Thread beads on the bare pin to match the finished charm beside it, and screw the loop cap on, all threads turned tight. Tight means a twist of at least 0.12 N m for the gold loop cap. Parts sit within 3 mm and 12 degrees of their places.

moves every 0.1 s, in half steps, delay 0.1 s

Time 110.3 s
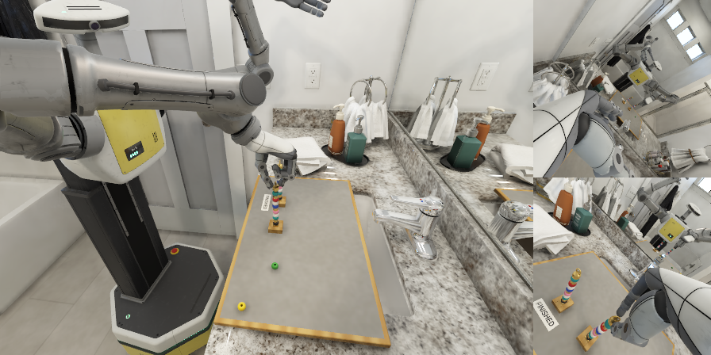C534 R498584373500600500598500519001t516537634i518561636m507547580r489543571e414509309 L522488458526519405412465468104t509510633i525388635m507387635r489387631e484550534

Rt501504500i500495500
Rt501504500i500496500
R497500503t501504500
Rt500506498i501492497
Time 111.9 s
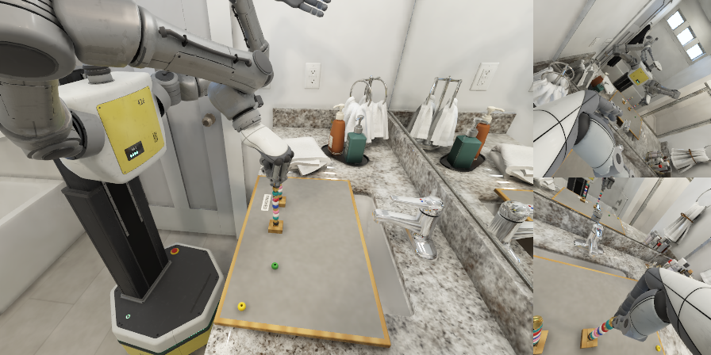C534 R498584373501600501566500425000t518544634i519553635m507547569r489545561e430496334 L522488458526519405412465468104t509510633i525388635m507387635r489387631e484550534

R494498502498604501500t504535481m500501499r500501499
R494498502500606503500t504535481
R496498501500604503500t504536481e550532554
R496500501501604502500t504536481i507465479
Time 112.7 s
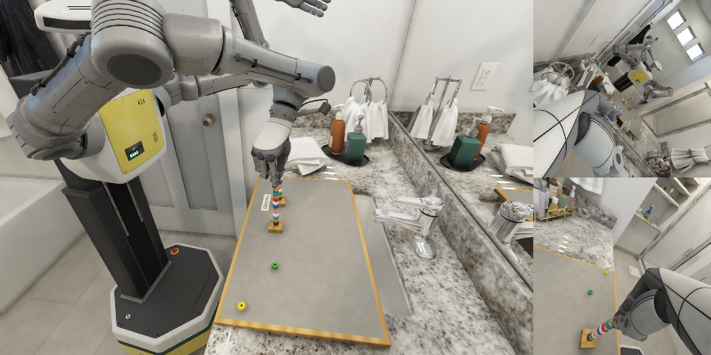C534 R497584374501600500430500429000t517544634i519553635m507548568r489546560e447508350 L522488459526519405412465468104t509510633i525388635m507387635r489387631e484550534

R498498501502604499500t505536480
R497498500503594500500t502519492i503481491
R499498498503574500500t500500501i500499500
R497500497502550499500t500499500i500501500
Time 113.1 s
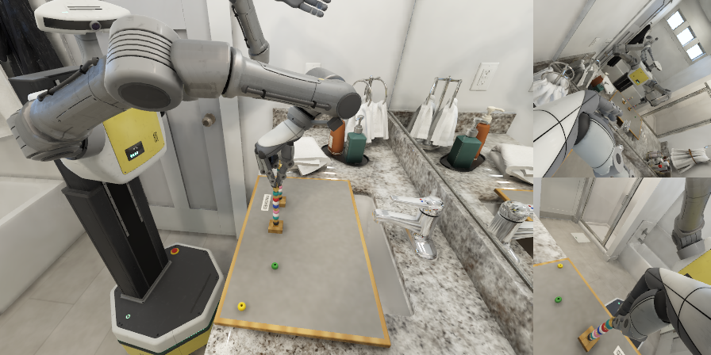C534 R497584374500600499400500491000t517543634i519553635m507548568r489546560e449515345 L522488458526519405412465468104t509510633i525388635m507387635r489387631e484550534

R497500497502524499500
Rt500501499i500501500
R497498500t500500499
Rt500497499i499505499m500500501r500500501
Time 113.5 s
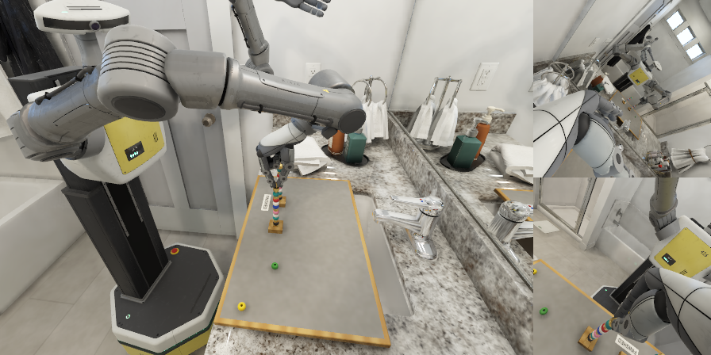C534 R498584374500600500400500507000t517541634i519556635m507548568r489546560e448516343 L522488459526519405412465468104t509510633i525388635m507387635r489387631e484550534

Rt499492500i498512499m500499506r500498505
Rt498489500i497516499m500497505r500499506
Rt499493500i498509500m500499506r500499506
R496498498500496500500t500499500i500502501m500501504r500499506
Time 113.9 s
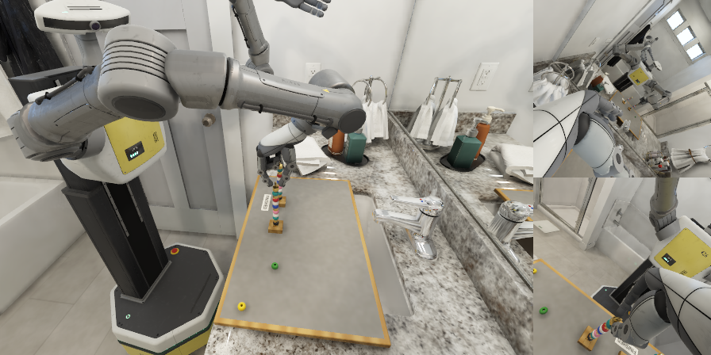C534 R498584374500600500400500507010t515532634i516569634m507546573r489545565e448516343 L522488458526519405412465468104t509510633i525388635m507387635r489387631e484550534

R496500498500476500500i500499501m500501504
R496500498500452500500m500501504r500499503e508490530
R497498500500426500500
R497498500499408498500m500500502
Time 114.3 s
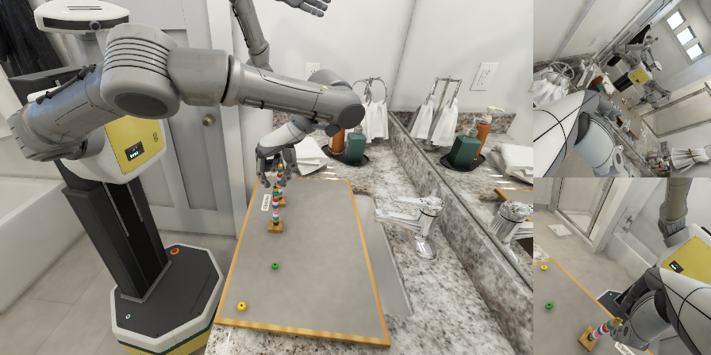C534 R498584374500600500401500484010t516532634i516570635m507547578r489543571e449513348 L522488458526519405412465468104t509510633i525388635m507387635r489387631e484550534

R496498498499398498500
R496496498500396500500
R496496495500396500500m500500501e480460504
R497498497499396498500
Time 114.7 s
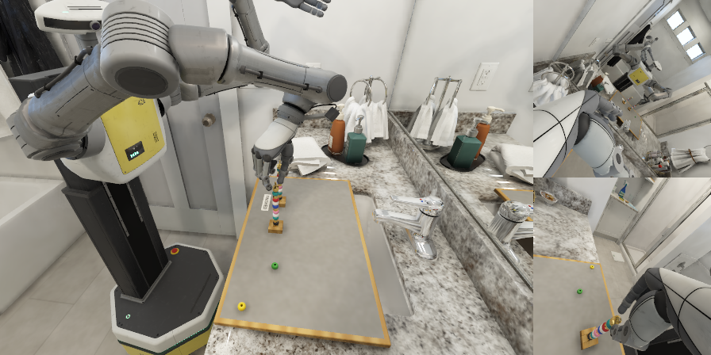C534 R498584374500600501437501422010t516532634i516569635m507547580r489543571e445506350 L522488459526519405412465468104t509510633i525388635m507387635r489387631e484550534

R497498497499398498500
R497498497500396500500
R497496497500396500500e457472458
R497498497500398500500
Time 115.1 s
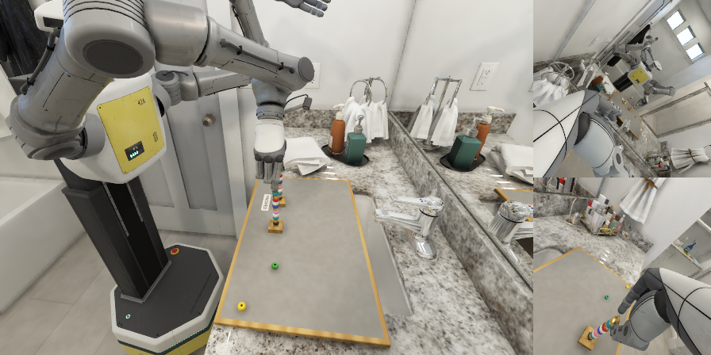C534 R498584373499600501508501400010t516532634i516569635m507547580r489543571e437498343 L522488459526519405412465468104t509510633i525388635m507387635r489387631e484550534

R499496498502398499500
R499498498502398499500e448500423
R499498498502398499500
R499500498502398499500
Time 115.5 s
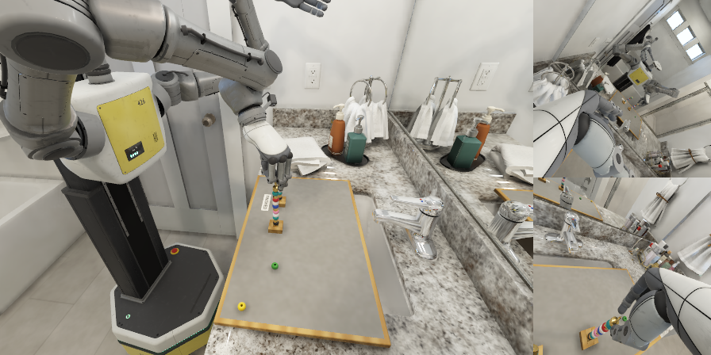C534 R498584373499600500573501432010t516532634i516569635m507547580r489543571e426497328 L522488458526519405412465468104t509510633i525388635m507387635r489387631e484550534

R497500497502396499500
R497498497503400500500i500498500e450548419
R500498497503416500500t500504500i500495500
R502498499504438499500
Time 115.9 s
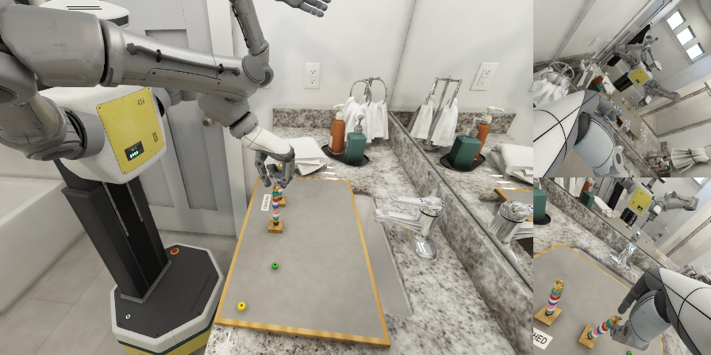C534 R498584373499600499600501498009t516532634i517568635m507547580r489543571e416505313 L522488458526519405412465468104t509510633i525388635m507387635r489387631e484550534

R499498498504466499500i501495500
Rt501503500i501495500
Ri501495500
Rt500503500i500495500
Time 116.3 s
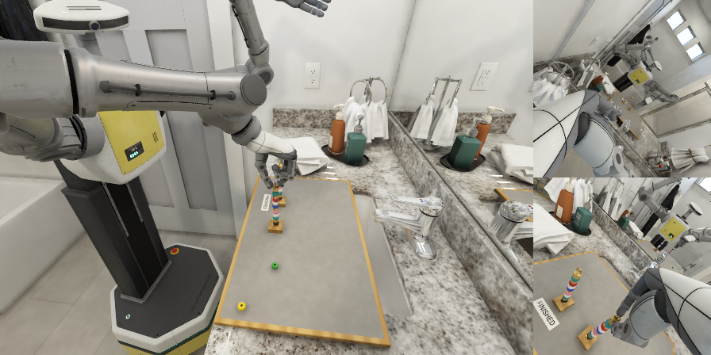C534 R498584373500600500598500520001t516537634i518562636m507547580r489543571e414509309 L522488458526519405412465468104t509510633i525388635m507387635r489387631e484550534

Rt500503501i500495500
R500500500500502500500t500503501i500495500
R500500500500506500500t501504500i501497499
R497498500500510500500t501506500i500500499
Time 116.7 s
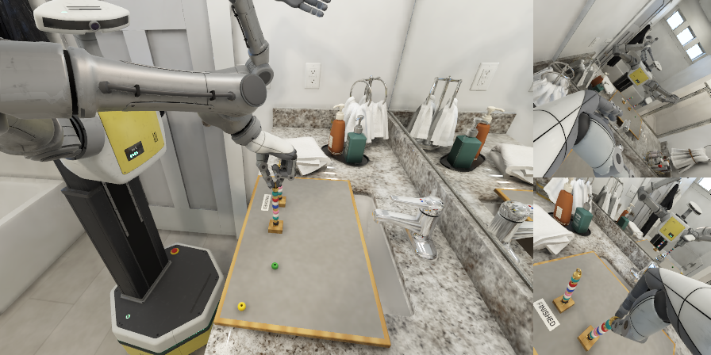C534 R498584373500600500598500518000t517540635i518556636m507547580r489543571e414509309 L522488458526519405412465468104t509510633i525388635m507387635r489387631e484550534

R497498500502514499500t501509497i501493498m500500499
R497498500500526500500t501510496i501493497m500500498r500500498
R497500500500544500500t502514496i502488496m500500497r500501497e520468535
R496498501500570500500t501514496i502488495m500500497
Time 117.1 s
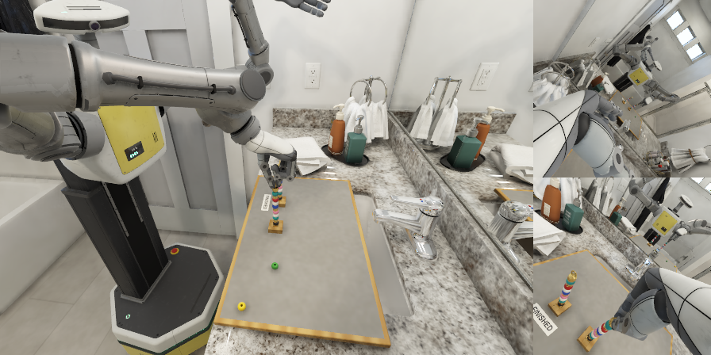C534 R498584373499600501600501503000t517542634i518554635m507547579r489543570e416505313 L522488458526519405412465468104t509510633i525388635m507387635r489387631e484550534

R496498501500592500500t501515496i502487495m500500497r500501498
R497500503498606501500t502516495i503485494r500500498
R498498501497612500500t502517494i503484493m500500498e570470604
R497500500497614500500t502517494i502482493
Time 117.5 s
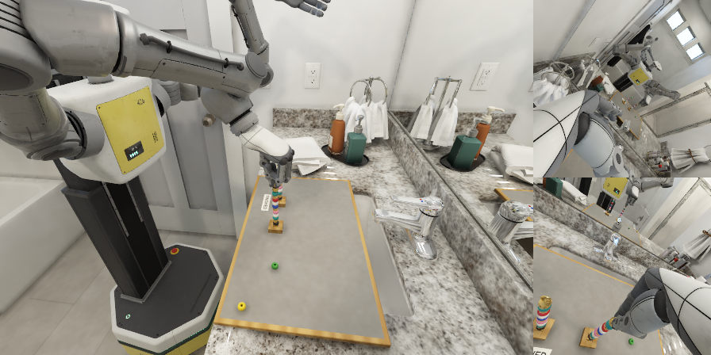C534 R498584373500600502581501441000t517544635i521554635m507547575r489544567e427497329 L522488458526519406412465468104t509510633i525388635m507387635r489387631e484550534

R496500501497614500500t502518493i500482492r500500499
R494500500498612501500t502519493i502481492m500500499
R494500500500612503500t502521492i503480491r500501499e558526572
R496500498500612503500t503522491i504479490m500500499
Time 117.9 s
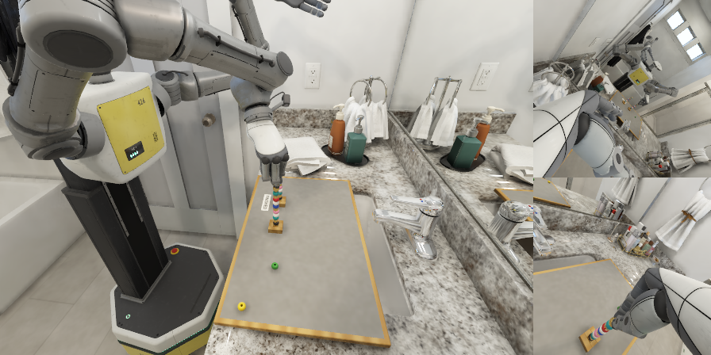C534 R498584373501600501513501401000t517543635i519553635m507547574r489544566e438499345 L522488459526519405412465468104t509510633i525388635m507387635r489387631e484550534

R496498501498612501500t503524490m500500499r500500499
R497498503498612501500t503525490i504478490m500500499r500500499
R498500501501612502500t503526489i504477489m500500499
R497500500501612502500t504526489i505475488m500500499r500500499e530552501
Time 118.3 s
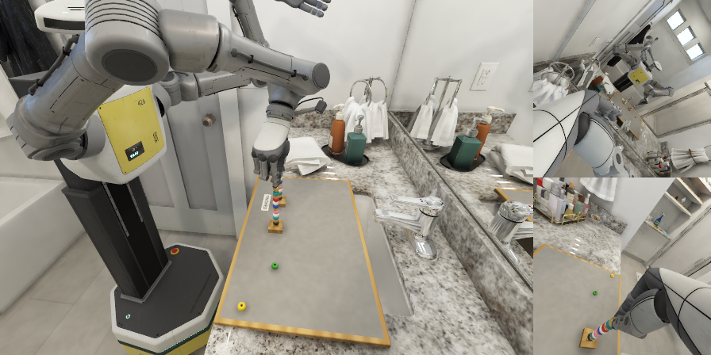C534 R498584374501600499437500422000t517543635i518553635m507547573r489545565e447508350 L522488459526519405412465468104t509510633i525388635m507387635r489387631e484550534

R496500498501612502500t504528488i505475487
R497500500500612500500t504529487i505474487m500500499
R497500500502612499500t504530486i505473486r500501499
R499500498502612499500t504531485i506472485m500500499e488524450
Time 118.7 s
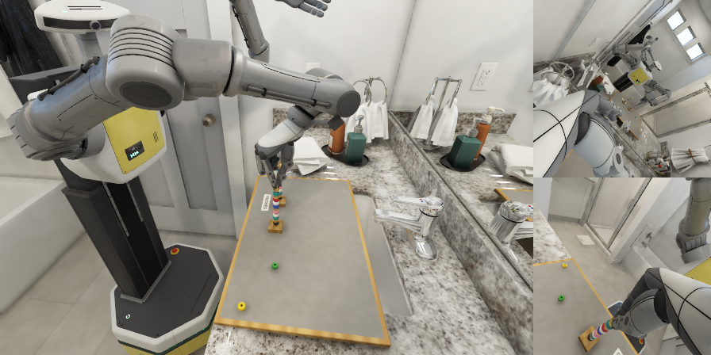C534 R498584374500600498400500491000t517543635i518553635m507547572r489545564e449516345 L522488459526519405412465468104t509510633i525388635m507387635r489387631e484550534

R497498497503612500500t504532485i506471484
R499498498504612499500t504533484i506470483m500501499r500500499
R500498497503612497500t505534484
R499498496503612497500t505535483i507468482m500500499e440482425
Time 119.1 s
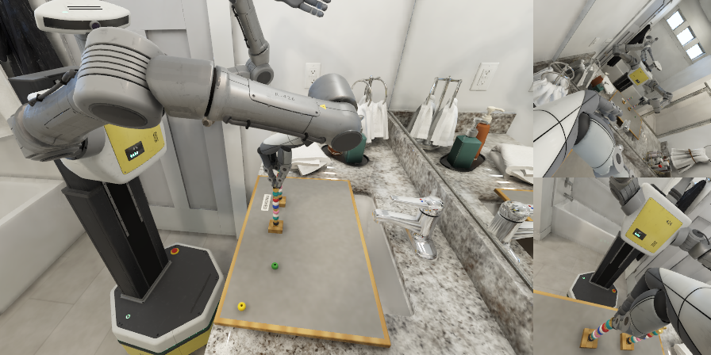C534 R498584374500600498424501565000t517544635i519553635m507548571r489546563e441516331 L522488459526519405412465468104t509510633i525388635m507387635r489387631e484550534

R499498496503612497500t505536482i507467481m500500499r500500499
R497498497503614497500t505537481i507466480
R499500498503614497500t505538480i507466479m500500499
R499500496503612497500t506539479i508465478r500501499e426468455
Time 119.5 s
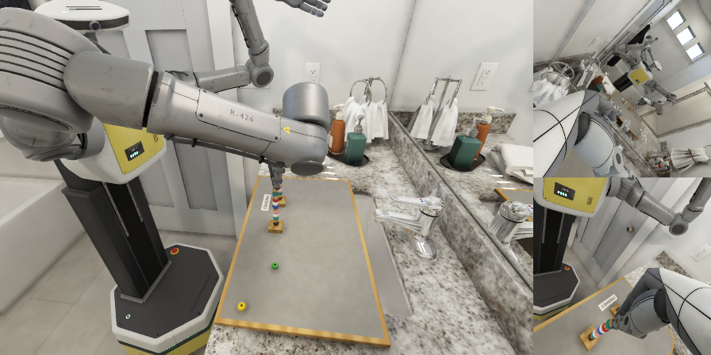C534 R498584374499600499495501600000t517544635i519553635m507548570r489546562e425509318 L522488458526519405412465468104t509510633i525388635m507387635r489387631e484550534

R499500496500612497500t505538480i507466479e433468466
R499498496500600497500t502519493i503482492e449466484
R497498497502580496500t500501500i500501500r500499501e467462505
R499498498500552497500t500499500
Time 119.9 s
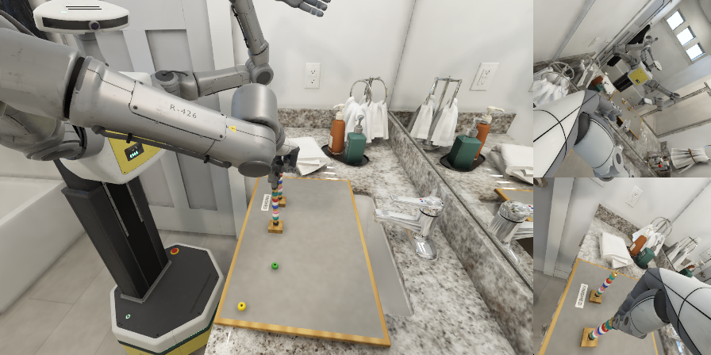C534 R498584373499600500564501577000t517543635i519553635m507548569r489546561e414501315 L522488458526519405412465468104t509510633i525388635m507387635r489387631e484550534

R497498500
Rt500500499i500499500
Rt500499499i500501500
Rt499496499i499505500m500500502r500500501
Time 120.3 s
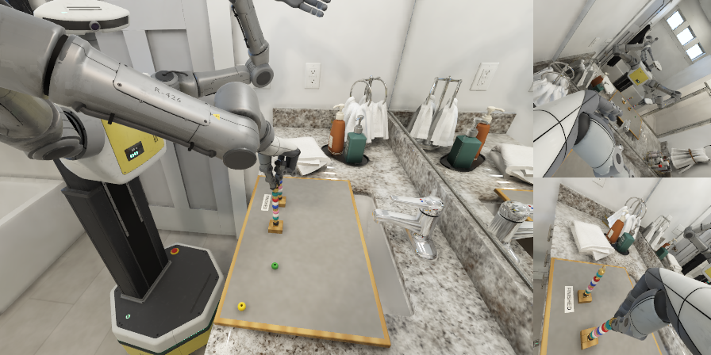C534 R498584373499600500575501566000t517541635i518555636m507548569r489545562e413498316 L522488458526519405412465468104t509510633i525388635m507387635r489387631e484550534

Rt499493499i498512500m500499506r500499505
Rt498490499i497519499m500500506r500499506
Rt499493500i497521497m500500506r500499506
Rt499498500i499507499m500500505r500499504
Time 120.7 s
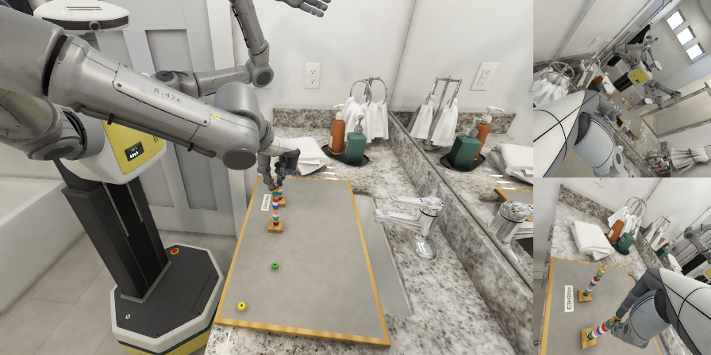C534 R498584373499600500575501566010t515532634i516568635m507548575r489544567e413498316 L522488458526519405412465468104t509510633i525388635m507387635r489387631e484550534

Rt500501500i500498501r500499503
Rt500502500
Ri500496501m499500501
R497498500500496500500i500498500
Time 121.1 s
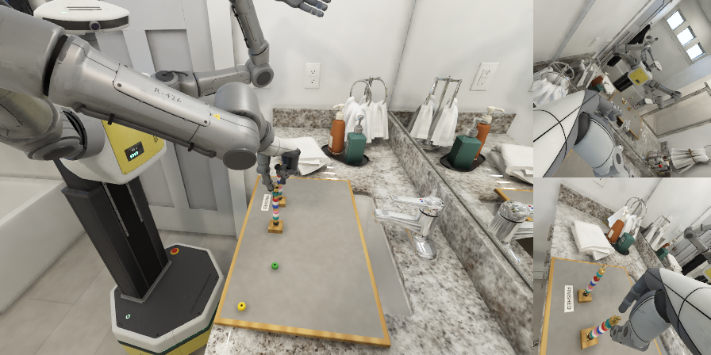C534 R498584373499600500575500566011t515532634i516570635m507547579r489543571e413498316 L522488458526519405412465468104t509510633i525388635m507387635r489387631e484550534

R498498501500474500500
R497500503500446500500m500500501
R497502500500416500500
R499500498501398502500
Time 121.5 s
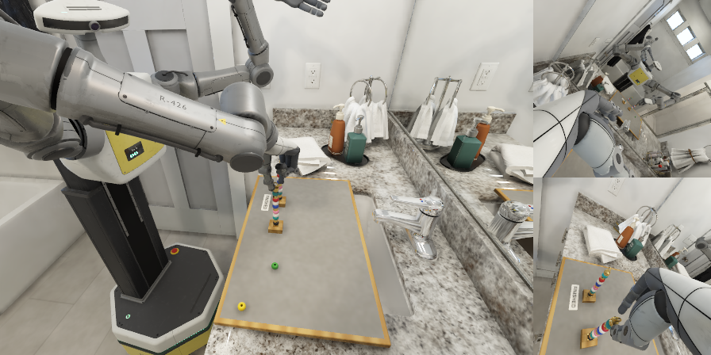C534 R498584374499600499555501583010t516532634i516569635m507547580r489543571e417508312 L522488458526519405412465468104t509510633i525388635m507387635r489387631e484550534

R498498501501388502500
R497498505501386502500
R495498504500384500500
R495498504500386500500
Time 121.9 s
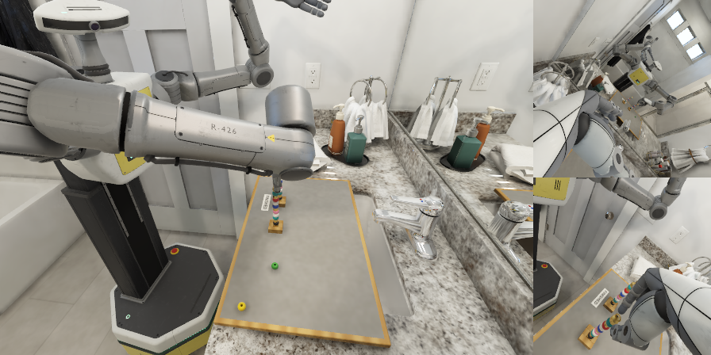C534 R498584374500600500479500598010t516532634i516569635m507547580r489543571e432520318 L522488458526519406412465468104t509510633i525388635m507387635r489387631e484550534

R494500502498386501500
R494500502497386503500e573516593
R496498501497384503500
R496496501497386500500
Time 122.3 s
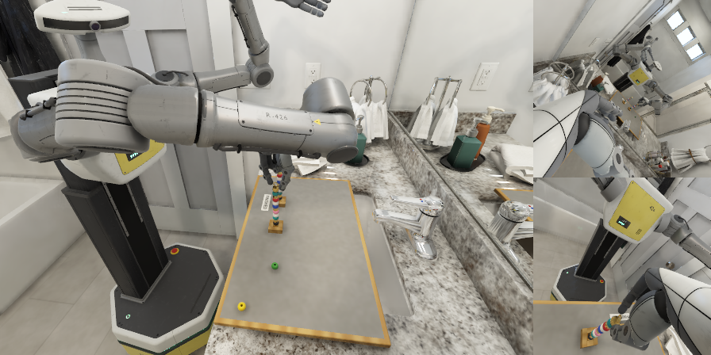C534 R498585374501600501414500551010t516532634i516569635m507547580r489543571e446523334 L522488458526519406412465468104t509510633i525388635m507387635r489387631e484550534

R496498501497386500500e531474581
R494498500497384500500e516450579
R496496498494384500500e502440570
R496496498496386498500
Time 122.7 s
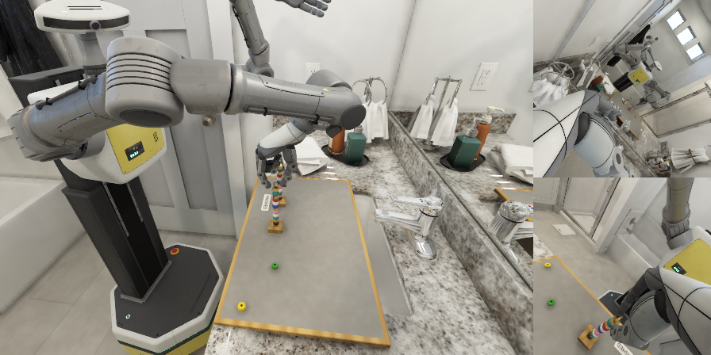C534 R498585374500600501404501472010t516532634i516569635m507547580r489543571e449514347 L522488459526519405412465468104t509510633i525388635m507387635r489387631e484550534

R496496495497386500500e484450524
R498498494497386500500
R498496494499384498500
R497496497499384498500e462458475
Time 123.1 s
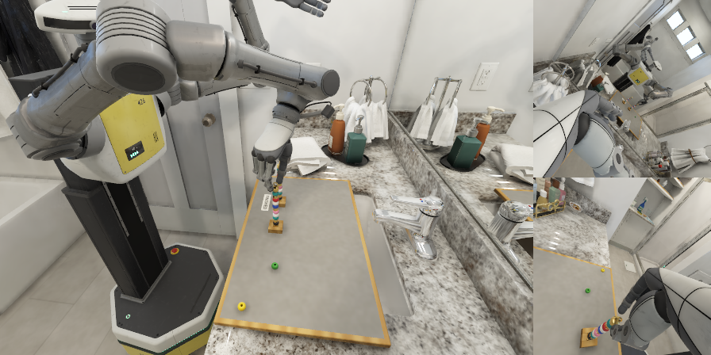C534 R498585373500600501456500410010t516532634i516569635m507547580r489543571e444504348 L522488459526519405412465468104t509510633i525388635m507387635r489387631e484550534

R497496497499386498500
R499496498499388498500
R499498498502386499500
R499498498502386499500
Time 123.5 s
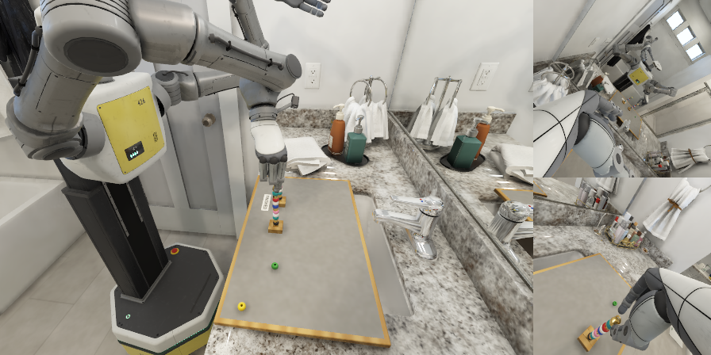C534 R498584373499600500536500407010t516532634i516569635m507547580r489543571e434498337 L522488459526519405412465468104t509510633i525388635m507387635r489387631e484550534

R497498497502386499500
R497498497502386499500
R499498498502388499500
R499498498502392499500t500501500i500498500
